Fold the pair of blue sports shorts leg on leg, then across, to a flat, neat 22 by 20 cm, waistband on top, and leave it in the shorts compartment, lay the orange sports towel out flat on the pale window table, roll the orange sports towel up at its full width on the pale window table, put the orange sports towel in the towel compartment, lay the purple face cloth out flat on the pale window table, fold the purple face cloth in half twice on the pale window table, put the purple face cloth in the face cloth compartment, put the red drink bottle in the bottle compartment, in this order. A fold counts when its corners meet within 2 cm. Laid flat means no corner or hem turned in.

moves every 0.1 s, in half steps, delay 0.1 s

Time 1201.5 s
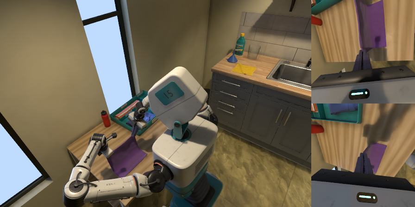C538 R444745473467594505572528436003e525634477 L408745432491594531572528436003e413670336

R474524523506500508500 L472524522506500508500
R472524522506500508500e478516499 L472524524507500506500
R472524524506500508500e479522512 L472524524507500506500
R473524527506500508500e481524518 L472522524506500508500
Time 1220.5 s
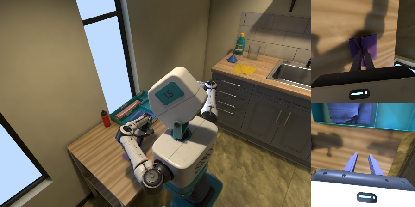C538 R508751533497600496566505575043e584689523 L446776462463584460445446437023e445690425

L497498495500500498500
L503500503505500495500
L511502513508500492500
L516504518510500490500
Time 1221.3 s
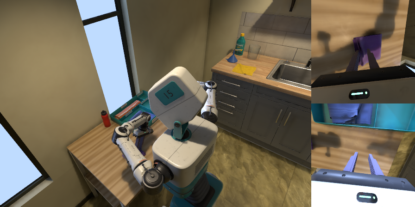C538 R508751533497600496566505575043e584689523 L449776466472591470440459432030e439689422

L516506518519500482500
L518502519518500484500
L518502521518500486500
L516500518516500485500
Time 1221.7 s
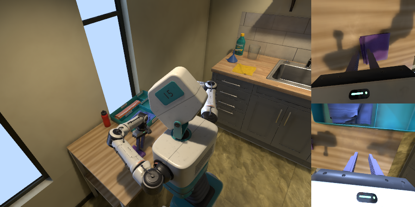C538 R507751533497600496566505575043e584689523 L453777470484597483436477427030e433688417

L514498518513500487500
L513488515513500489500
L511476513510500490500
L505462505510500492500
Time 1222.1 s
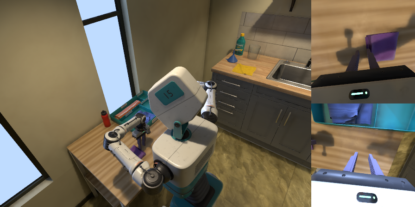C538 R508751533497600496566505575043e584689523 L456776474494600494434491425030e429688413

L501454502510500492500e481472475
L500468500e488482483
L500490498500500498500e497494495
hold
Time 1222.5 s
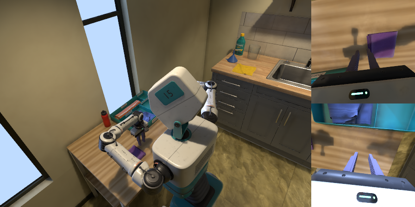C538 R507751533497600496566505575043e584689523 L457768475499600501434500425030e425684409

hold
R477500476502500500505 L484478474500500500508
R456500451502500499509 L468456445500500498515
R448500441503500497500 L460448433
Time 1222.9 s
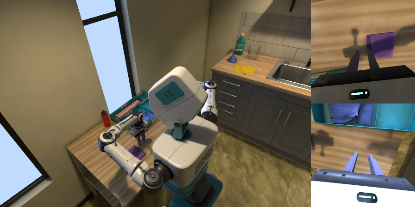C538 R506751531497600497566505575043e582689523 L456766473499600500434500425030e424682407

R450502441502500499514 L462452434498500500523
R451504444502500499500 L463456436e472470434
R450504441502500499504 L464460434498500500507e475472431
R446504440502500499500 L464466432e477480429
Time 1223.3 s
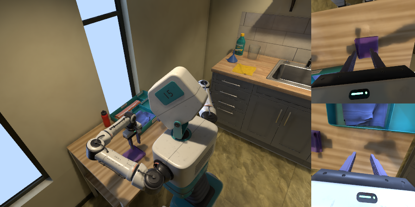C538 R494751518499600499566502575057e570687525 L447755458500600501434500425053e415676391

R446504440502500499504e433484497 L464470432498500500506
R446504440e428484492 L466474433
R445504438500500498504e427492489 L468478433498500500505
R443508436500502498500 L467480431
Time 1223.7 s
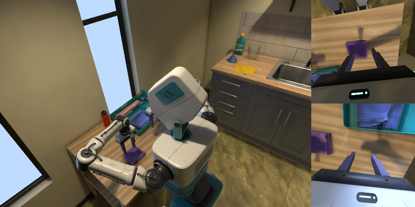C538 R482752505500600501566499575065e554684525 L440748443500600501434501425066e411673374

R441508435502502500505 L469480431498500500505
R441510435502502500500 L469482429
R441512435502502500504 L471484430498500500505e500502420
R441514435500500498500 L469486429e505504423
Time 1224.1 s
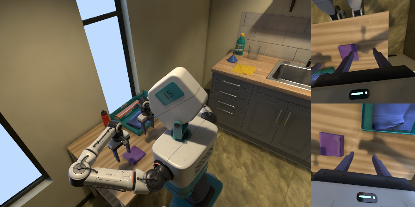C538 R469754490502600502567497574074e536684520 L432744428500600500434501425076e409674356

R443516436500500498504 L469486429498500500506e509510424
R443518436502502500500 L470488427
R443518437502502500504 L470490427500500502506
R446520440 L467490429
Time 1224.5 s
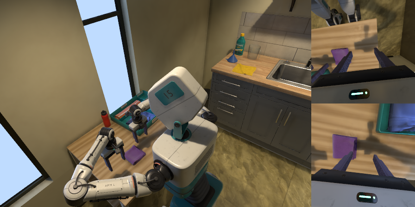C538 R456757476503600503568495573082e519685511 L426741412501600500434501425087e411676338

R448524443502500500500 L465492430498500500509
R449534447502500499500 L465494430
R451544448502500499504 L463494430498500500508
R454554450502500499500 L463496430
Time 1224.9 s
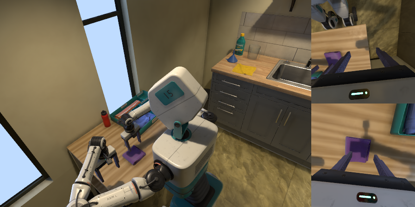C538 R444763463505600505568493573086e505689499 L418739396501600500434501425102e416683321

R459554456 L466496435
R474534471502500500500 L479498458
hold
hold
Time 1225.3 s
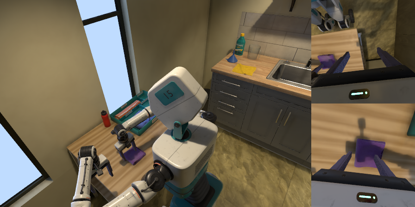C538 R436773453507600506568491572090e496695486 L411738383501600500434501425110e422689311

hold
R500506500
R500514500500500502497
R501518502
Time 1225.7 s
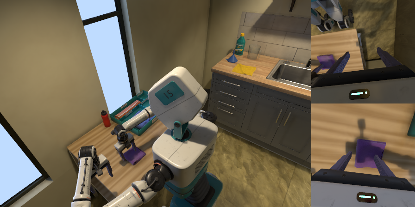C538 R436774453506600507568491572090e496695486 L411738383501600500434500425110e422688311

R501518502500500500500
R502518500
R502518500500500500497
R502518500
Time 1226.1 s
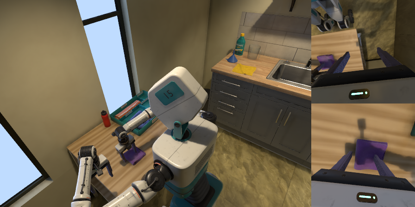C538 R436778454506600506568491572087e496697487 L411738383501600500434500425110e422688311

R502516500
R502510500
hold
hold
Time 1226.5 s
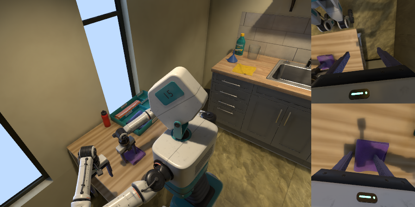C538 R437781454506600507568491572083e496699487 L411738383501600500434500425110e422688311

hold
R500502500500500500500
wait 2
R503502503500500500495
R505504503500500498489
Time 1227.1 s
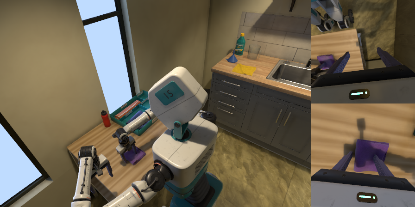C538 R437781454506600507568491572083e496699487 L411738383501600500434500425110e422688311

R505504505
R505502505500502498483
R505502503500502498500
R505504503500500498495
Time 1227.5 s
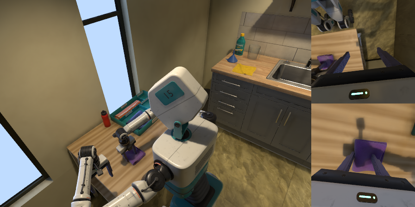C538 R438781455508599508569489572066e496699487 L411738383501600500434500425110e422688311

R507504506502500499500
R507502506502500499494
R507504506503500497500
R505504505501500496495
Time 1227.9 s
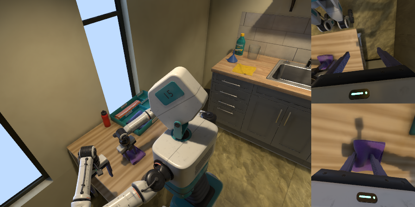C538 R439781456509599510568487572055e496698487 L411738383501600500434500425110e422688311

R505504505500500498500
R505502503502500499497
R503502503502500499490
hold
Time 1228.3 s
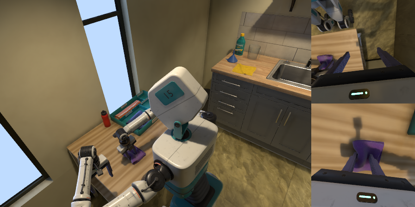C538 R440781457511599512568484571041e496698486 L411738383501600500434500425110e422688311

R500504500498500500509
hold
hold
hold
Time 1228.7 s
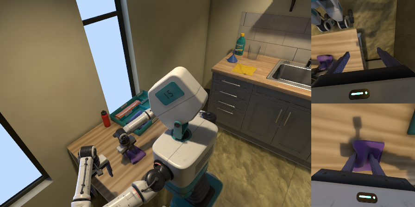C538 R440781457511599511568484571050e496698486 L411738383501600500434500425110e422688311

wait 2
R502502500502500500496
R503502503502500499490
R505502505503500497500
R505502505503500497490
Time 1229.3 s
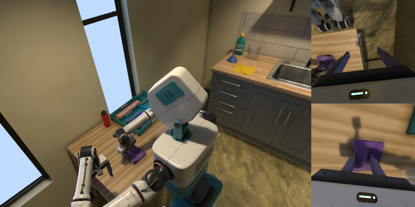C538 R440781457512598512568483571050e496698486 L411738383501600500434500425110e422688311

R503502503502498499493
R503502503502498499491
R503502503502500499500
R505502503502500499495
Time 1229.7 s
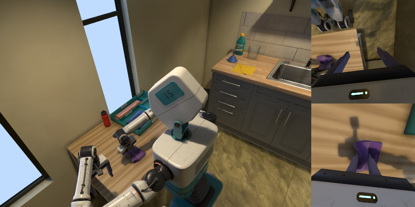C538 R441781458514598515567480571032e495698485 L411738383501600500434500425110e422688311

R505502503503500497500
R505504503503500497494
R505504505
R505502503500500498500
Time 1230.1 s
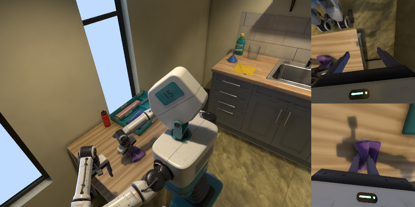C538 R442781459515597517567477571024e495698484 L411738383501600500434500425110e422688311

hold
R501504502500500498500
hold
hold
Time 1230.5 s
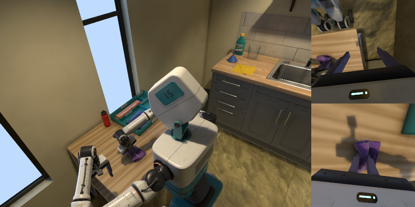C538 R442781459516597517567476571024e495698484 L411738383501600500434500425110e422688311

hold
R502504500500500500492
hold
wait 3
R500504500500500500500
